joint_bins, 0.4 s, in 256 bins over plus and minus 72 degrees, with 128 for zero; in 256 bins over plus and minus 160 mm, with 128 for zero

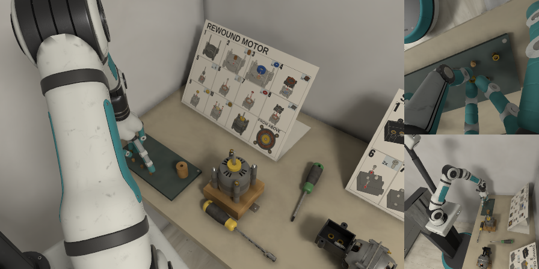R joints -67 42 101 0 37 44, 274 502 62, 0 0 -100, 92 40 0, 7, tips 0 -11 146, 98 -32 140, 8 10 147, -6 9 146, -97 -31 141. Torso joints 688. Base. Camera 70 -178 817, 39 57 -73, 79 -61 -6

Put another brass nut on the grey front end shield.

136 106 138 128 140 121 0 128 128 128 126 129 129 128 128 128 128 128 128 129 128 129 128 128 128 128
